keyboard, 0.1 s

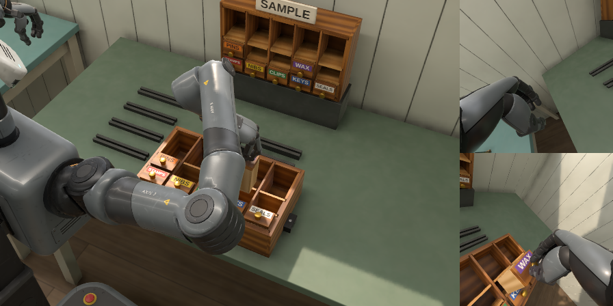R 27 905 844, 1 100 0, 98 -1 -19, 6, tips 16 36 123, 24 57 125, 6 59 124, -14 43 56. L -593 901 1312, 0 100 0, -34 0 -94, 24, tips 17 -26 123, 25 -67 124, 6 -67 125, -13 -40 66. Base. Camera 1164, 0 73 68, 100 0 0

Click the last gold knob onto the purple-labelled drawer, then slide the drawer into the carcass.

R> f5 x6 L> x1
